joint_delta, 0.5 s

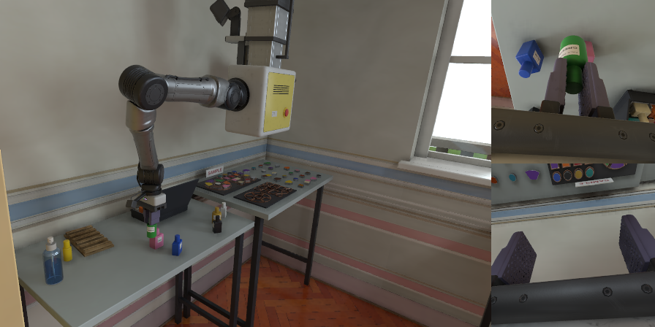R joints 121 74 -84 140 -57 105 -109, 281 -300 1419, 0 0 -100, 0 100 0, 94. L joints 5 97 -77 122 38 -30 -35, 139 499 970, 0 0 -100, 100 -5 0, 17. Torso joints 560. Base. Camera -643 1210 1476, 48 -84 -26, -85 -52 7

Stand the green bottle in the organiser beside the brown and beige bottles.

L607443613539685296395483 B500500500
